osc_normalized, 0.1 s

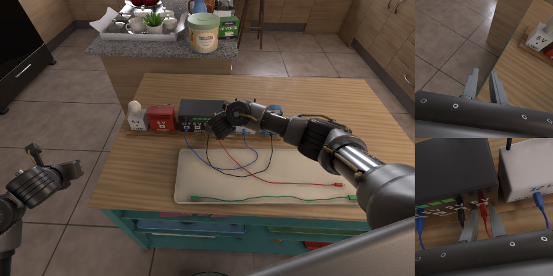R 674 -226 71, 59 -19 -78, -31 -95 0, 22. L 586 309 146, 74 4 -68, 5 -100 -1, 22. Camera 125 -21 712, 62 -17 -77, -27 -96 0

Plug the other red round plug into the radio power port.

[-0.066, -0.019, 0.059, -0.004, -0.014, 0.028, 0.61, 0.068, -0.051, 0.009, 0.017, -0.062, -0.081, 0.61]
